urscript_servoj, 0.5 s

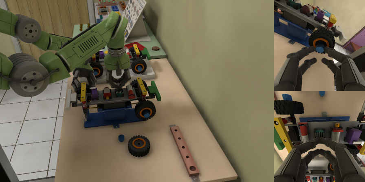R joints -32 10 35 63 53 -128 -101, 487 93 164, 2 16 -99, -100 0 -2, 0, tips 18 -4 144, 18 5 145, -18 5 145, -18 -4 145. L joints 41 -18 61 20 102 -141 35, 341 193 77, 2 -91 -41, -91 -18 38, 21, tips 18 19 147, 18 -18 147, -18 -15 146, -18 14 147. Torso joints 826. Base. Camera 431 -670 670, 14 80 -58, 99 -17 0
servoj([-0.5547, 0.1734, 0.6043, 1.1063, 0.9273, -2.2309, -1.7601]) # right
rq_move(255) # right
set_thumb([0.018, -0.004, 0.144]) # right
set_index([0.018, 0.005, 0.145]) # right
set_middle([-0.018, 0.005, 0.145]) # right
set_ring([-0.018, -0.004, 0.145]) # right
servoj([0.7172, -0.3187, 1.0632, 0.3423, 1.7885, -2.4598, 0.6103]) # left
rq_move(212) # left
set_thumb([0.018, 0.019, 0.147]) # left
set_index([0.018, -0.018, 0.147]) # left
set_middle([-0.018, -0.015, 0.146]) # left
set_ring([-0.018, 0.014, 0.147]) # left
set_torso([0.826])
set_base([0.000, 0.000, 0.0000])

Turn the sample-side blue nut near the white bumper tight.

servoj([-0.5498, 0.1723, 0.5867, 1.1035, 0.9236, -2.2074, -1.7780]) # right
set_thumb([0.019, 0.025, 0.125]) # right
set_index([0.018, -0.035, 0.113]) # right
set_middle([-0.018, -0.036, 0.113]) # right
set_ring([-0.018, 0.037, 0.113]) # right
servoj([0.7124, -0.3092, 1.0719, 0.3199, 1.7819, -2.4558, 0.6361]) # left
rq_move(250) # left
set_thumb([0.018, 0.002, 0.141]) # left
set_index([0.018, 0.001, 0.139]) # left
set_middle([-0.018, 0.004, 0.138]) # left
set_ring([-0.018, -0.005, 0.138]) # left
